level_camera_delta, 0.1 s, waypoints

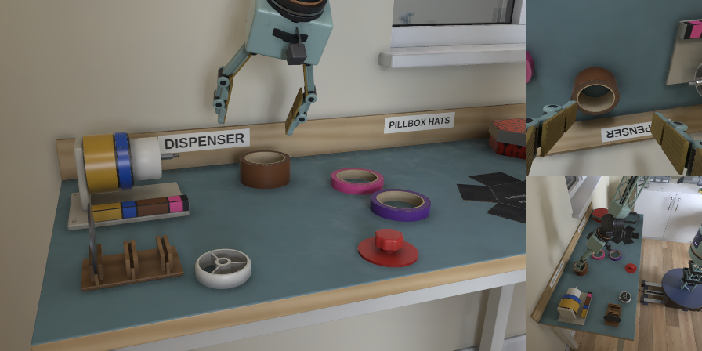R -11 207 900, -24 84 49, -97 -21 -13, 117. Camera 350, 0 34 94, 100 0 0

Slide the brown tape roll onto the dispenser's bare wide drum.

R521520511514489480500
